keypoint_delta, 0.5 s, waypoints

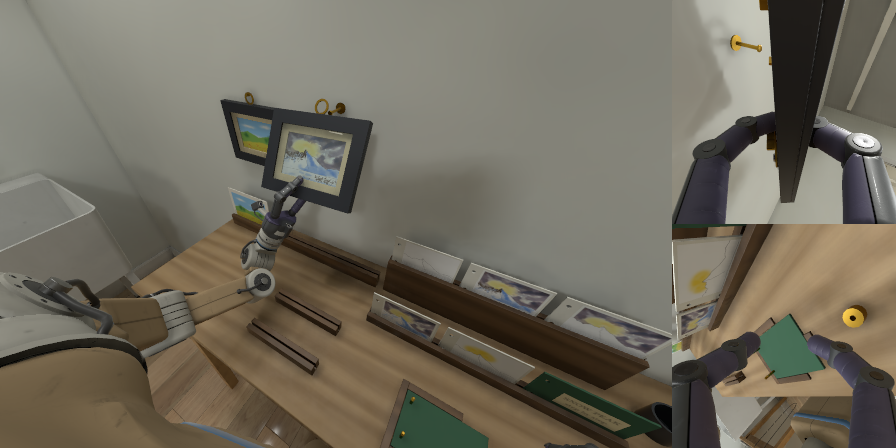R 320 496 45, -32 75 59, 13 65 -75, 40, tips 0 -28 146, 0 28 147. L -74 268 474, 53 -83 18, -48 -46 -75, 5, tips 0 12 145, 0 -9 143. Base. Head 31 39. Camera 588, 0 63 78, 100 0 0

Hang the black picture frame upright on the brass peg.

R500500500499497504501503497t500500500i500500500 L501498499501502504497497497t500472483i500540468 B500500500
